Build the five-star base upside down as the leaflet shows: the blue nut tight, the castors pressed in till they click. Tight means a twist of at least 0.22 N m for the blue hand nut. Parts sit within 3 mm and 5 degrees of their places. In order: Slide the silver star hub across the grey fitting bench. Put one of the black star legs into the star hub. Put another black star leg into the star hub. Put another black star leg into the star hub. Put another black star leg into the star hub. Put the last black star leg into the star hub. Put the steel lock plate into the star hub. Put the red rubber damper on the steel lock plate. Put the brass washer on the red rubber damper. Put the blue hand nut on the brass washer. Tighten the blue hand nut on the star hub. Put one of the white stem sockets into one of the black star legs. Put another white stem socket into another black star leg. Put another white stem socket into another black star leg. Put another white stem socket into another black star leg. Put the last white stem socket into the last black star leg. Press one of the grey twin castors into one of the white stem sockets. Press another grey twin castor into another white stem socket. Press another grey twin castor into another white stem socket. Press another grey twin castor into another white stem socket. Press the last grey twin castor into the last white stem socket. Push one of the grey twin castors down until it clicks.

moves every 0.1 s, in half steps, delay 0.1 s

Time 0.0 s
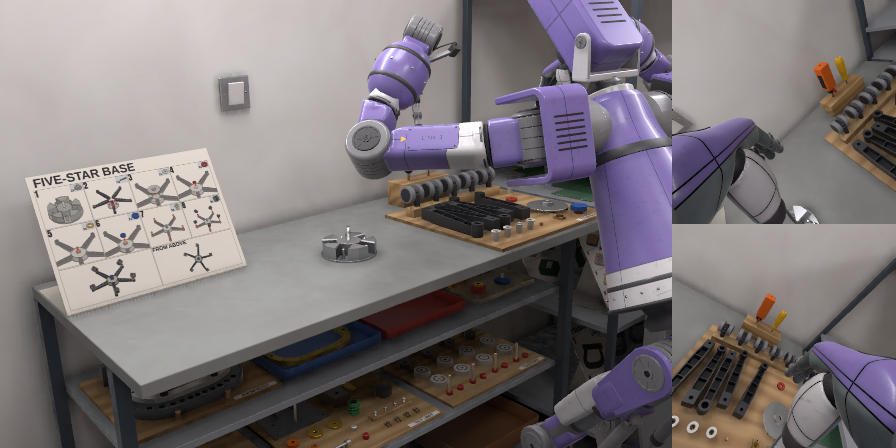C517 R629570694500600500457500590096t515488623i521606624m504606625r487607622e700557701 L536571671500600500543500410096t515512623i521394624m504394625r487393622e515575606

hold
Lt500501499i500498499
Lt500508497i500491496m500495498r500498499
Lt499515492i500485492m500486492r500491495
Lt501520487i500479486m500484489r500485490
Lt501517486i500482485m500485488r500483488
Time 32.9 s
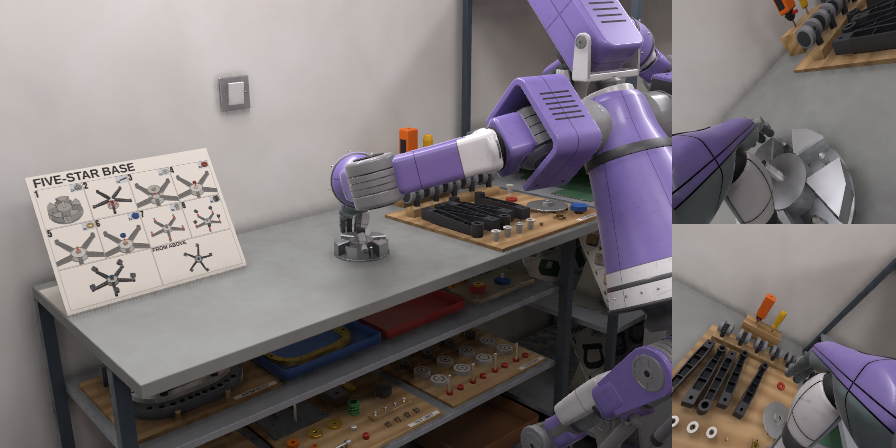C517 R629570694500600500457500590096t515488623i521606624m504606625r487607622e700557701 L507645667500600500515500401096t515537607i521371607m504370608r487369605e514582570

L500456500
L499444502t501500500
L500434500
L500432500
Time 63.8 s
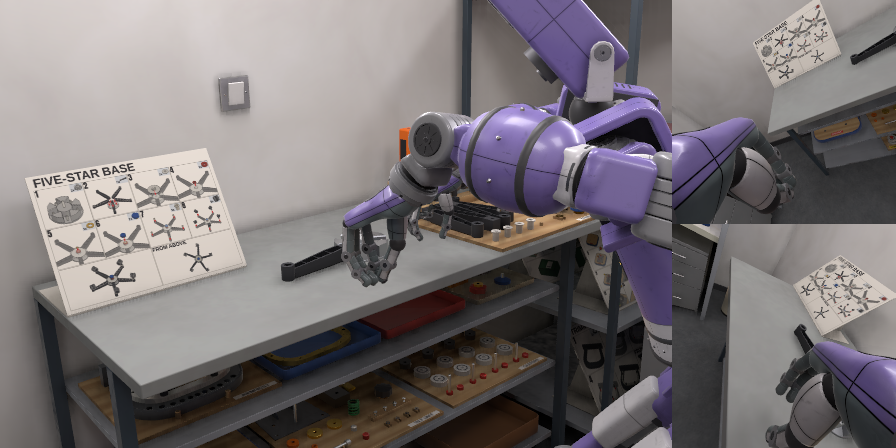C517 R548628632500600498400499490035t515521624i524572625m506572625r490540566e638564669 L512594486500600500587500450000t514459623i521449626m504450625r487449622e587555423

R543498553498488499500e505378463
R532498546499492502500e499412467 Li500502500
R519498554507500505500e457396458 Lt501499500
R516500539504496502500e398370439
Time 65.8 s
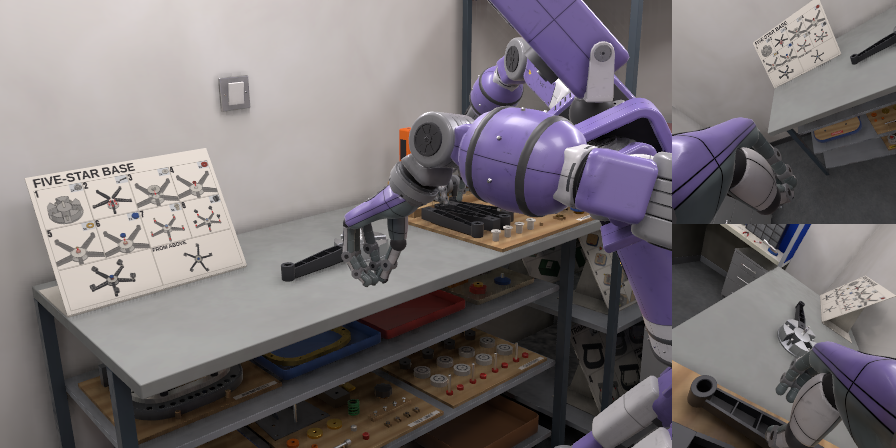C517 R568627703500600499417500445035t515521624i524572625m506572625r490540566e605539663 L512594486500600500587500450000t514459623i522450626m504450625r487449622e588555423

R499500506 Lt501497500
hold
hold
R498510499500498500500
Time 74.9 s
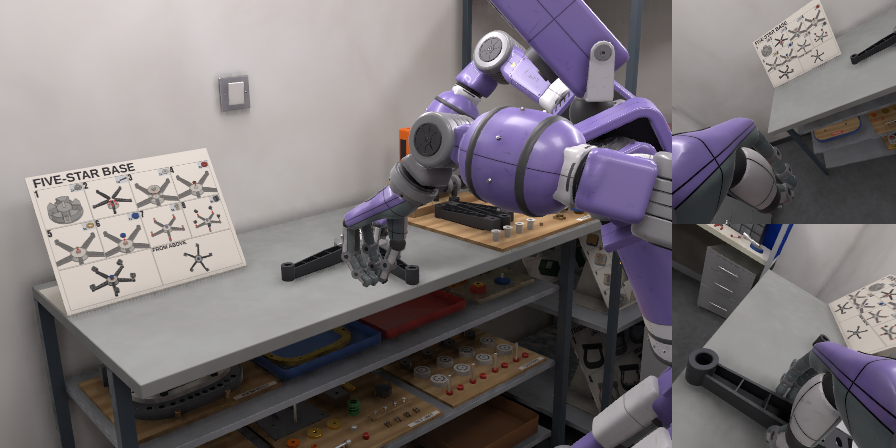C517 R523642639500600495410498456035t514521624i523571625m506572625r490542558e588536655 L512594486500600500587500450000t514459623i521450625m504450625r487449622e587555423

R507448503r500499505
R525440508501498498500
R548440516501494498500r500500502
R570450525503492499500
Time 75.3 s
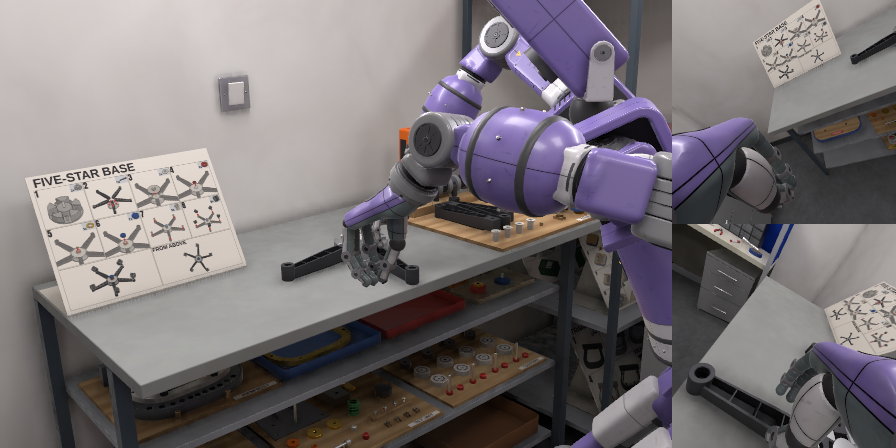C517 R525632640500600495411498455036t514521624i523572625m506572625r490540565e591527651 L512594486500600500587500450000t514459623i521450625m504450625r487449622e587555423

R587468530503488499500
R596484534503488499500
R598496535503488499500
R598500535503486499500
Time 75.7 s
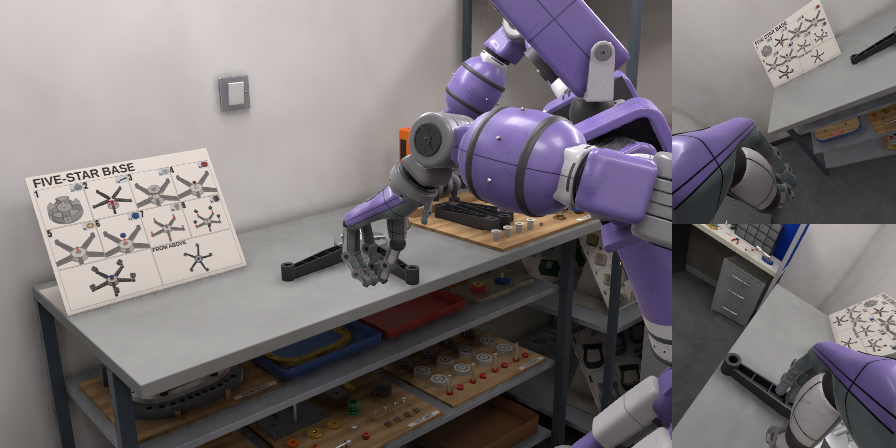C517 R542624646500600497414499449036t514521624i523572625m506572625r490540566e604519651 L512594486500600500587500450000t514459623i521450625m504450625r487449622e587555423

R598502535503486499500
R596502534503488499500
R589502531503488499500
R580500527501490498500
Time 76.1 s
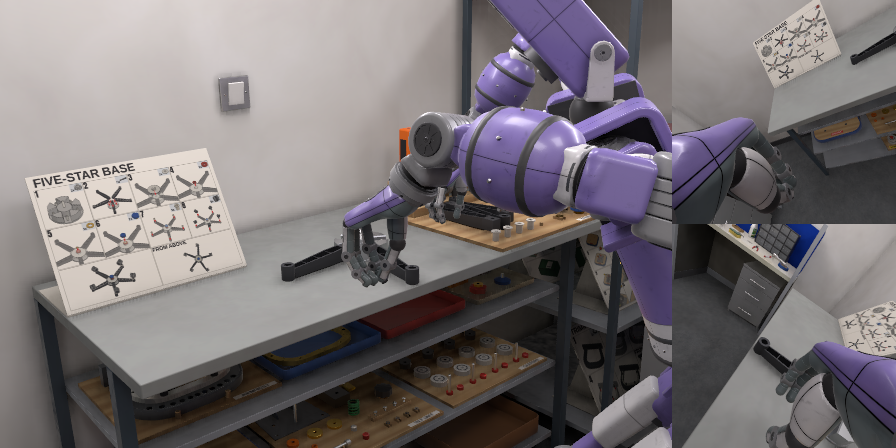C517 R561624653500600499419499442036t514521624i523572625m506572625r490540566e618517652 L512594486500600500587500450000t514459623i521450625m504450625r487449622e588555423

R564500523501492498500 Li500502499
R547502518501494498500
R536502513501494498500e501494494
R521502507e492494494
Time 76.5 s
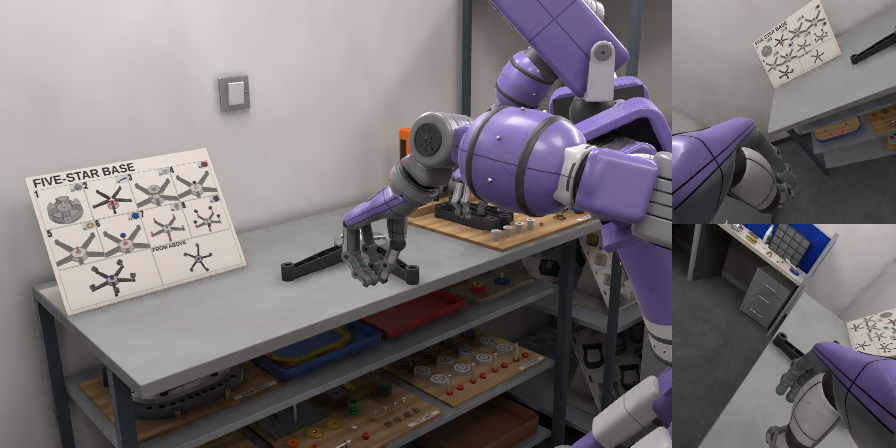C517 R575624658500600499422499437036t514521624i523572625m506572625r490540566e625516651 L512594486500600500587500450000t514459623i522450625m504450625r487449622e588555423

R507500503
hold
hold
hold
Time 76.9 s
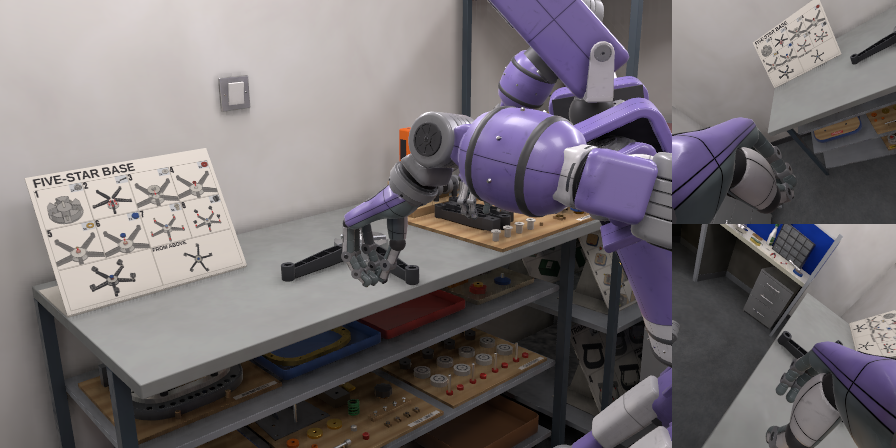C517 R578624659501600499423500436036t514521624i523572625m506572625r490540566e624515650 L512594486500600500587500450000t514459623i522449625m504450625r487449622e587555423

B501499500
B503495500
B506490500
B510485500
R500502504500500500500 B513480501
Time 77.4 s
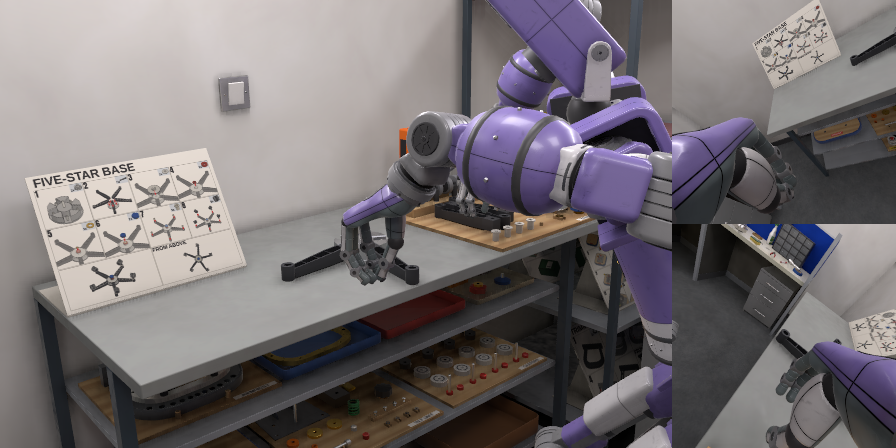C517 R577624662501600500423500436036t514521624i523572625m506572625r490540566e624515653 L512594489500600500587500450000t514459623i522449625m504450625r487449622e587555425

R499502502 Li499503499 B515475501
B517471501
B519468501
B521465501
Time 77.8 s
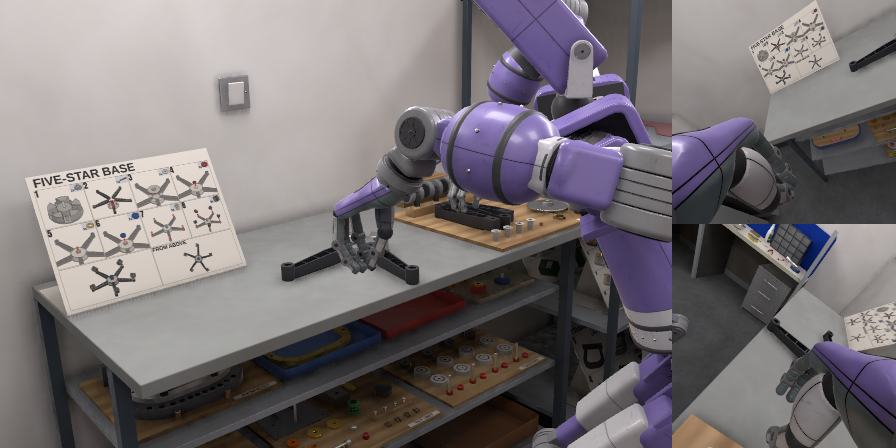C517 R574624674501600500424500436036t514521624i523572625m506572625r490540566e620515664 L508594501500600500587500450000t514459623i521450625m504450625r487449622e584555436

B522464501
B523462501
B524461501
B523462501
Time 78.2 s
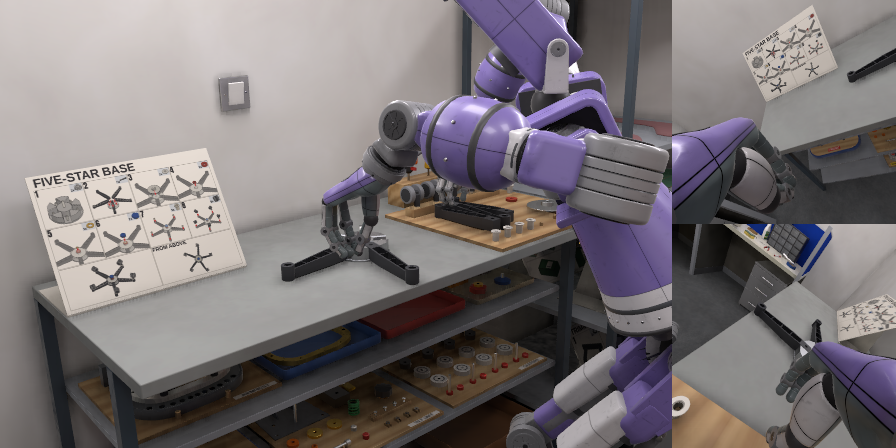C517 R568624691501600500424500435036t514521624i523572625m506572625r490540566e615515681 L504594518500600500587500451000t514459623i521450625m504450625r487449622e580555453

B522463501
B522464501
B521466501
B519469501
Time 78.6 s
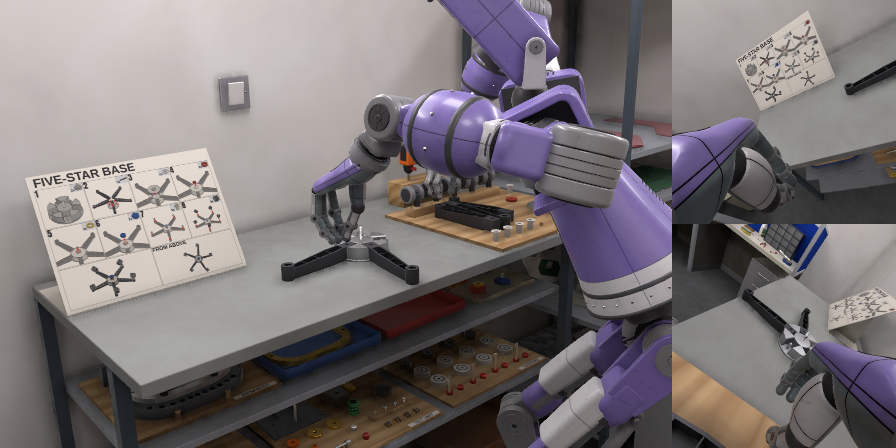C517 R563624708501600500424500435036t514521624i523572625m506572625r490540566e610515698 L499594535500600500587500451000t514459623i521450625m504450625r487449622e575555470

B516473500
B513478500
B511482501
B508487501
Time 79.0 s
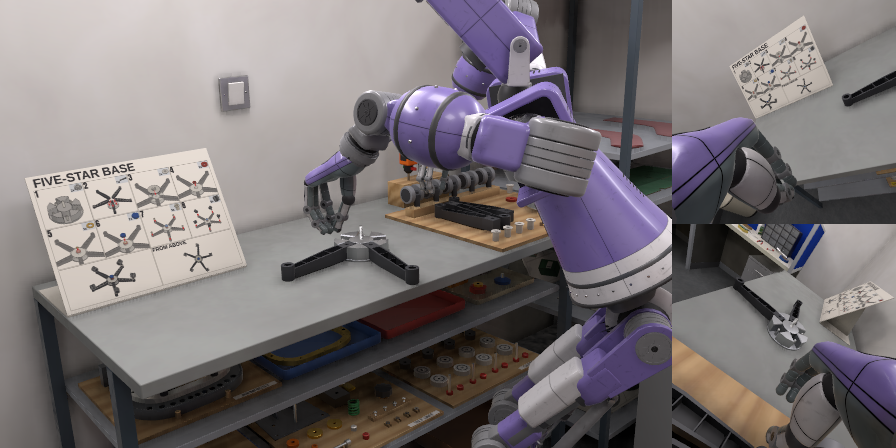C517 R560624721501600500424500435036t514521624i523572625m506572625r490540566e606515711 L496594547500600500587500451000t514459623i521450625m504450625r487449622e572555483

B505492500
hold
hold
hold
